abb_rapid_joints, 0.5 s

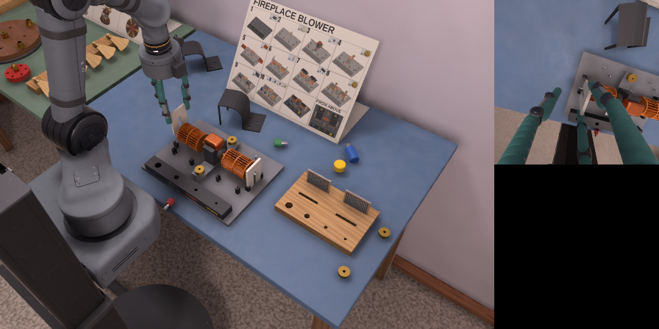R joints -60 57 9 125 -14 54 109, 412 150 128, 0 0 -100, 87 -50 0, 65. Torso joints 684. Base. Camera -144 -595 940, 49 43 -76, 63 -78 -3
MoveAbsJ [-59.9,57.0,9.0,124.8,-14.1,53.6,108.6], vmax, fine, tool0;
g_MoveTo 64.8;
Set_torso [683.9];
Set_base [0.0,0.0,0.0];

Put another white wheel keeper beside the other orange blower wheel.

MoveAbsJ [-60.3,57.6,10.8,126.3,-13.0,49.7,109.6], vmax, fine, tool0;
g_MoveTo 54.1;
